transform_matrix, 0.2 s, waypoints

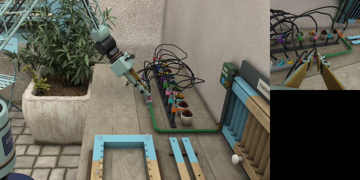R 848 151 70, 67 -24 -71, -34 -94 1, 14. Base. Camera 659 -1165 756, 9 89 -45, 100 -7 5
matrix: 0.665 -0.340 0.665 0.848 -0.236 -0.940 -0.244 0.151 0.709 0.005 -0.705 0.070; gripper: 0.014
base: 0.000 0.000 0.000

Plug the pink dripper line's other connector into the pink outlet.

matrix: 0.657 -0.342 0.672 0.849 -0.240 -0.940 -0.245 0.152 0.715 0.000 -0.699 0.071; gripper: 0.029
